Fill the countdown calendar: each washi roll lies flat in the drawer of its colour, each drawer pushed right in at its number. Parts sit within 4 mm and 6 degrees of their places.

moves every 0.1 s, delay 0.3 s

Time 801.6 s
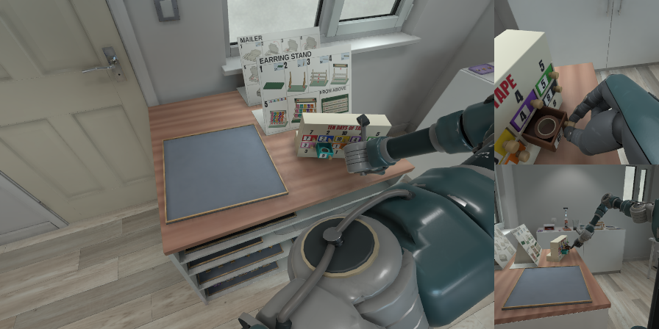C548 R599633376502577564600500496000t516536624i516556625m507545563r490543556l478542551e597533300 E450548

hold
Rt501514495i502486495
Rt501500500i500499500
Rt500499500i500501500
Rt500499500i500501500
Rt500499499i500502499
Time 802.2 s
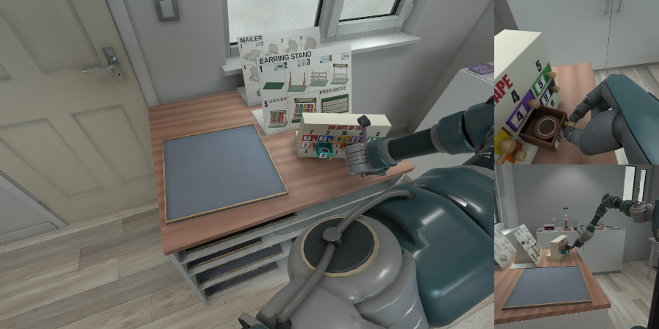C548 R600633375502577564600500496000t516536624i516557626m507545563r490543556l478542551e598533300 E450548

Rt500498499i500502499
Rt499492500i499508500m500499504r500498504l500499503
Rt499494500r500499503
Rm500499508r500498507l501498506
Rm500500505r500499505
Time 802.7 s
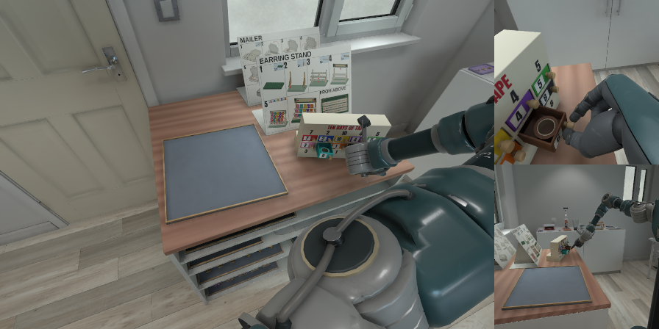C548 R600633375502577564600500496004t516533624i516559625m507545563r490543556l478542551e598533300 E450548

Rm500501504r500500504l500500503
Rm499500502r500500502l500500502
R499497499m499500502r500500502l500500502
R499494498m500500502
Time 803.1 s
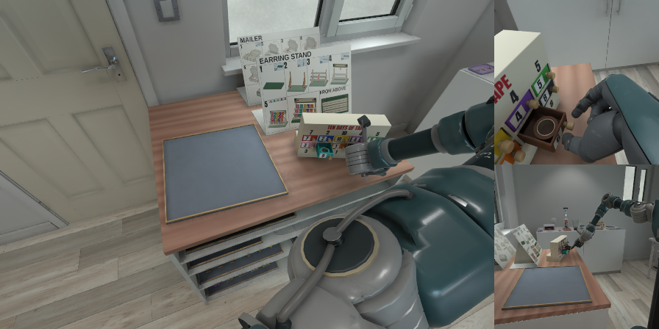C548 R600633375502577564600500496013t515527624i515566626m507544570r490541563l479539557e598533300 E450548

R499490497m500500502r500499501
R499486496
R501485497498501501500
R502487500494503504500
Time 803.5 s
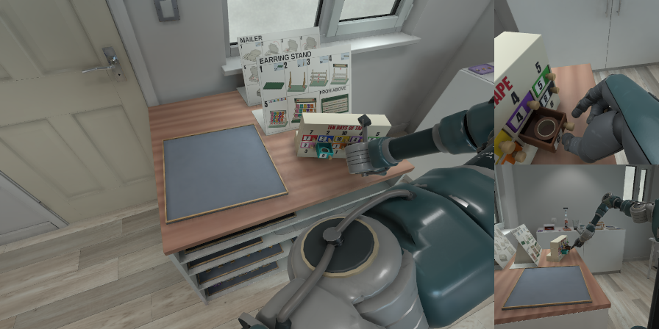C548 R600632374502577564600500496013t515527624i515567626m506544572r490541565l478539559e598532299 E450548

R503491505491504507500t500495501i500506500
R504495508488504509500t500489501i500511500
R505497509487504510500t500486500i500514499
R504497509488504510500e498501505
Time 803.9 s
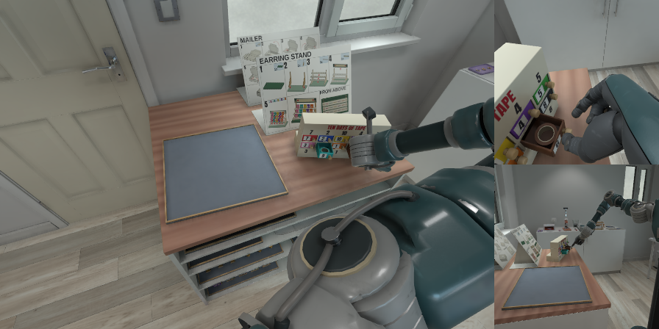C548 R600626374502579561600502494013t515527624i515567626m506544574r490540566l478539559e598528296 E450548

R503497507490503508500i500505500
R502498504493502506500
R501499502496501503500
hold
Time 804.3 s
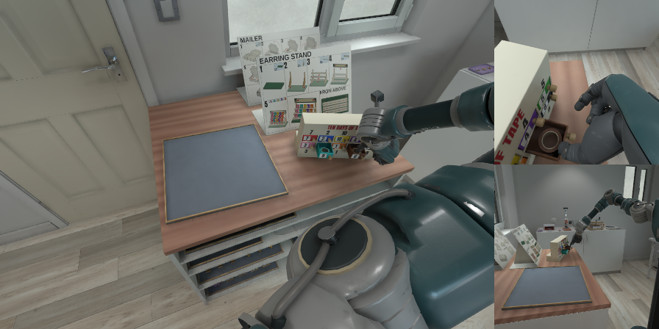C548 R602625377494588546598514487033t515514624i515580625m506544574r490540566l478539559e597526297 E450548

hold
R499499499500501500500
hold
R499499499500500500500
